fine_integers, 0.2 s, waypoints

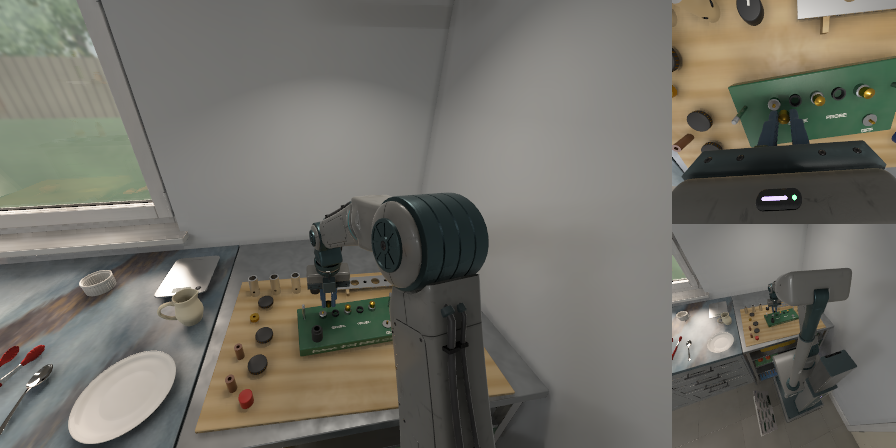R 532 84 1001, 1 0 -100, -4 -100 0, 16. Base. Camera 14 138 1538, 87 -13 -48, -14 -99 0
53230,8361,100065,31399,-578,104,1614,0,0,0

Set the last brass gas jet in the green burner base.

53603,10070,97979,31391,2578,122,976,-27,-3,-8
